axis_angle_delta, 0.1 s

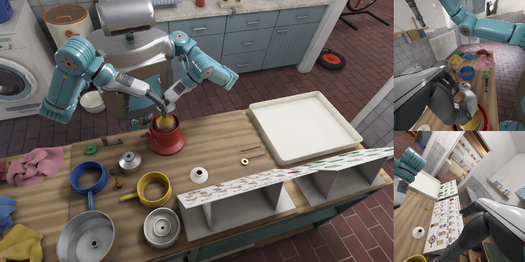R 558 -121 1274, 11 13 -99, 64 75 17, 96, tips 15 -12 123, 21 106 124, 4 106 125. L 387 13 1092, -44 -22 -87, -44 90 0, 18, tips 17 -23 107, 17 -69 108, 7 -45 62. Base. Camera 1018 -246 1767, -51 35 -79, 52 85 4

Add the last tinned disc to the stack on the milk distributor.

right position: 0.0 0.0 0.0; thumb: 0.0 0.0 0.0; index: 0.0 0.0 0.0
left position: -0.9 -0.7 -3.1; rotation: -0.52 0.63 -0.58 0.9; gripper: 0.3; thumb: 0.0 -0.5 -0.2; index: 0.1 0.7 -0.3; middle: 0.0 0.0 0.0
base: 0.0 0.0 0.0
